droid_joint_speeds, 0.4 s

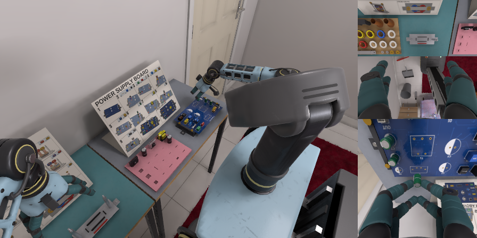R joints 58 85 -69 93 -97 54 98, 509 -500 94, 42 0 -91, 0 100 0, 10, tips 19 -13 130, 19 13 131, -19 6 128, -19 -5 128. L joints 126 69 -99 116 -67 107 -41, 383 281 319, 0 0 -100, 0 -100 0, 112, tips 19 66 131, 19 -66 131, -19 -66 131, -19 66 131. Torso joints 679. Base. Camera 70 247 814, 41 -55 -73, -79 -61 2

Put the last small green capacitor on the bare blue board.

[-0.08, -0.15, 0.00, -0.43, 0.17, -0.10, -0.37, 1.00, 0.000, 0.000, 0.000, 0.000, 0.000, 0.000, 0.000, 0.000, 0.000, 0.000, 0.000, 0.000, 0.00, 0.00, 0.00, 0.00, 0.00, 0.00, 0.00, 0.00, 0.000, 0.000, 0.000, 0.000, 0.000, 0.000, 0.000, 0.000, 0.000, 0.000, 0.000, 0.000, 0.000, 0.000, 0.000, 0.000]
